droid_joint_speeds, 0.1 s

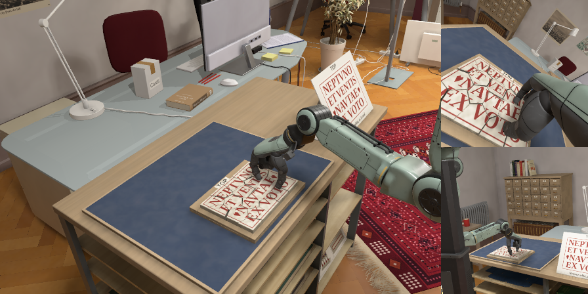R joints 38 -10 108 10 -63 -17, 440 -219 63, -1 0 -100, 92 -39 -1, 33, tips 19 21 148, 20 92 150, 8 53 76, -13 51 68. Torso joints 826. Base. Camera 275 681 777, 27 -79 -55, -96 -29 -5

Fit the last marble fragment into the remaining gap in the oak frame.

[0.28, -0.03, 0.29, 0.15, -0.31, -0.25, 0.58, 0.000, -0.035, 0.000, 0.000, 0.032, 0.000, 0.000, 0.000, 0.000, 0.000, -0.005, 0.017, 0.000, 0.000, 0.000, 0.00]
